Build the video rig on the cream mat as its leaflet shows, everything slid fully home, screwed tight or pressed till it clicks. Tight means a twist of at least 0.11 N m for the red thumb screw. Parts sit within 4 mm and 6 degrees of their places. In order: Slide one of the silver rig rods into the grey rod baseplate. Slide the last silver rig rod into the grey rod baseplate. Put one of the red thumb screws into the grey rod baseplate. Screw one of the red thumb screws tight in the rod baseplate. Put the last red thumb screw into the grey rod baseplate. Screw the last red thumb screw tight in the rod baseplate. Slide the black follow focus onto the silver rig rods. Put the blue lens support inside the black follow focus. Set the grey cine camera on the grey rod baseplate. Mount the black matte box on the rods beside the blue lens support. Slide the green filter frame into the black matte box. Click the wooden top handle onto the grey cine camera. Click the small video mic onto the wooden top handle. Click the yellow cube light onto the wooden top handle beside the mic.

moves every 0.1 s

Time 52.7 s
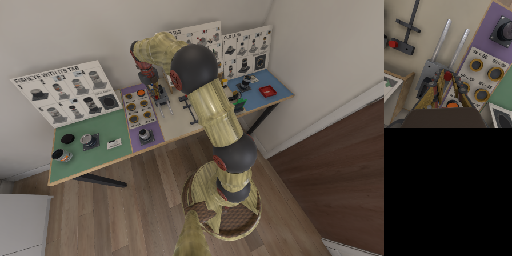C561 R444655393499600501435500424021e504552313

hold
R502501500500500500510
R502501500500500500508
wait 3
R501499499
R501496498500499500500
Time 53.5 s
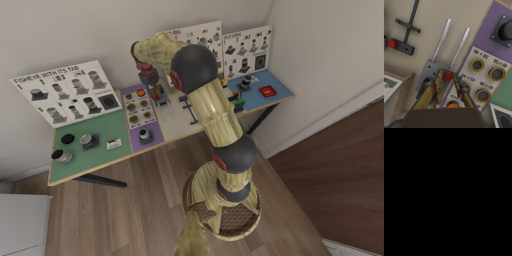C561 R444656392499600500435500424029e504552312

R501491498500492500500
R501485499500485500500
R501484500501482500500
R501486499500479500500
R501490500500466501500
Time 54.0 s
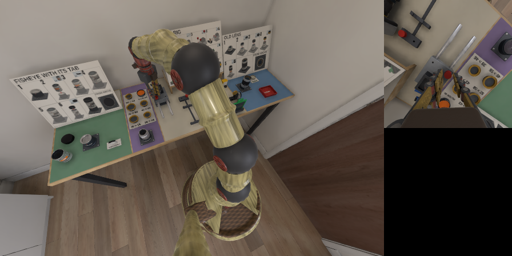C561 R444651392500600501453501412029e505550311

R501496500500453501500
R501498500500448500500
R501498499500447500500
R501498499500447500500
R502498499500447500500
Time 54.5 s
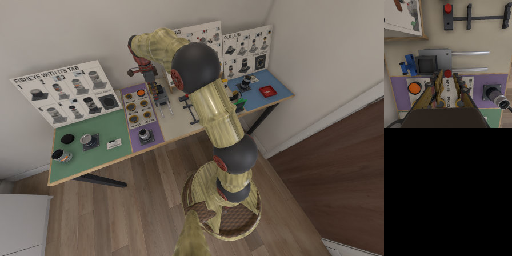C561 R444650392500600500540501408029e505550311

R501498500500446500500
R501498500500446501500
R501498499500447501500
R502498499500447500500
R502498499501446500500
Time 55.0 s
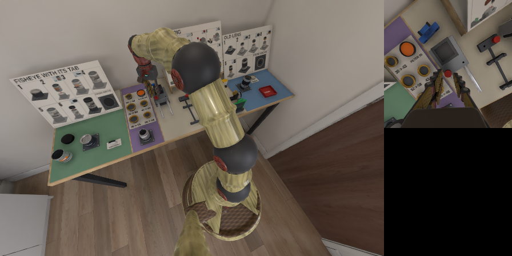C561 R444649392499600500599501485029e505550311

R501499500500446500500
R501498499500447500500
R501499499500447500500
R501498499500447500500
R501498500500447500500
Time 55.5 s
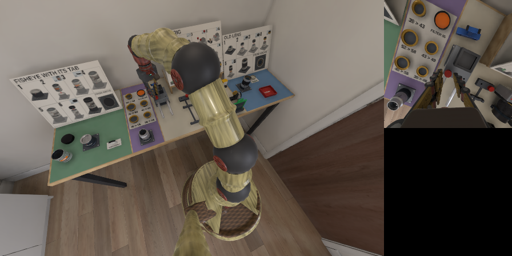C561 R444650392500600501557500582029e505550311

R501498500500446500500
R502498499500446501500
R501498499500447501500
R501498499501447500500
R501499499501447500500
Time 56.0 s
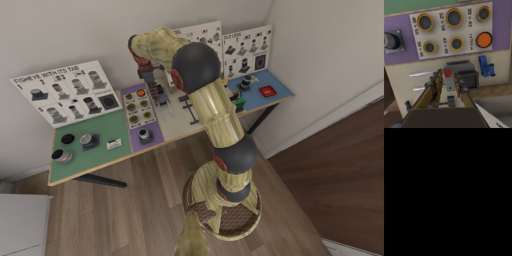C561 R444649392500600501461499592029e505550311

R501498499500447500500
R502498500500446500500
R502498500500446500500
R501498499500447500500
R501499499500449501500
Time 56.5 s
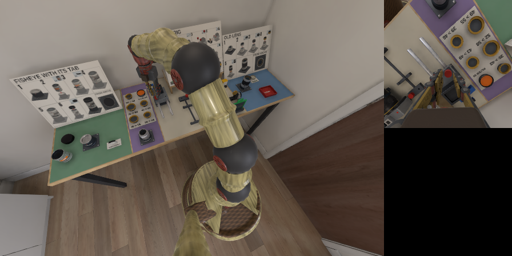C561 R444649392500600501403500525029e505550311

R501505499500461501500
R502510499500474500500
R501512500500480500500
R501509500500483500500
R502504499500490500500
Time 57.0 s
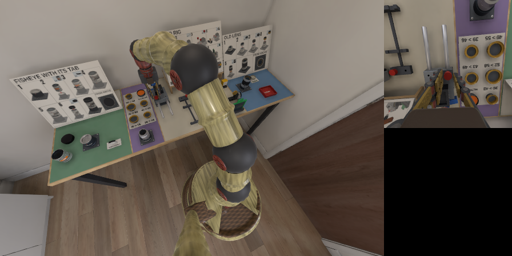C561 R444655392500600500407500463029e504552312

hold
hold
R501499499500500500471
hold
hold
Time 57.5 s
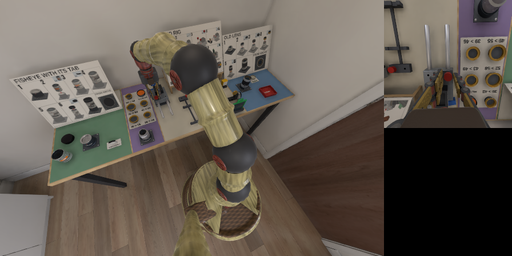C561 R444655392500600500408500460028e504552312

hold
hold
hold
hold
hold
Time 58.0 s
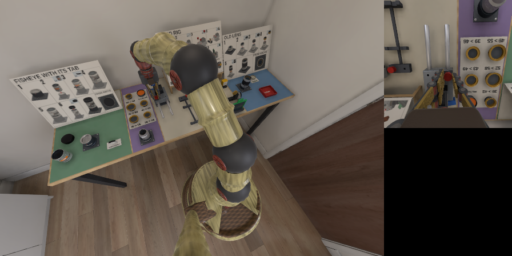C561 R444655392500600500408500460021e504552312

R501498499501504500500
R501498499501522500500
R501498500500541500500
R502498500500549500500
R502498500500551500500
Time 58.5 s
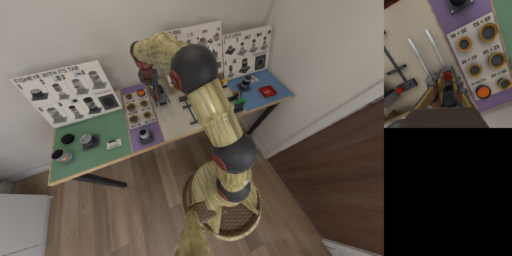C561 R444655392500600501400500501021e504552312

R502498499500551500500
R501498499500551500500
R501498499500552500500
R501498499500552500500
R502498499500551500500
